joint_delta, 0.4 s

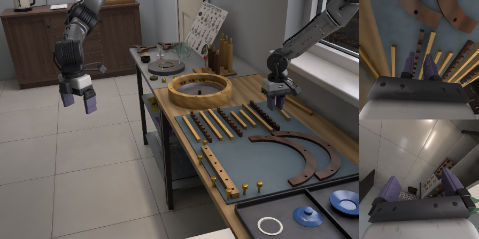R joints 45 14 -59 71 44 -89 45, 558 -85 198, 0 0 -100, 0 100 0, 94. L joints -11 75 -75 120 5 -45 -50, 55 383 96, 0 0 -100, 74 -67 0, 23. Torso joints 549. Base. Camera 1213 772 669, -72 -51 -46, -56 83 -4

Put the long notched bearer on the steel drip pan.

L500464498454493510496500 B500500500
